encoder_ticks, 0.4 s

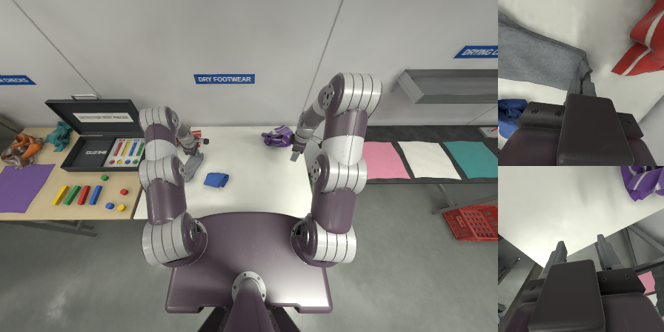R joints 5 50 -12 113 0 28 -75, 471 -226 1013, 1 0 -100, 94 -35 1, 60. L joints 14 74 -6 82 5 25 62, 549 303 886, 10 -2 -100, 98 -15 10, 8. Torso joints 831. Base. Head 0 60. Camera 11 0 1690, 50 0 -87, 0 -100 0
2108,2621,1910,3338,2048,2363,1194,60,2210,2889,1979,2979,2110,2334,2759,8,831,0,0,2048,2048,2731

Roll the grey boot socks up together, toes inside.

2108,2621,1910,3337,2048,2364,1194,60,2210,2891,1978,2975,2111,2336,2758,8,831,0,0,2048,2048,2731
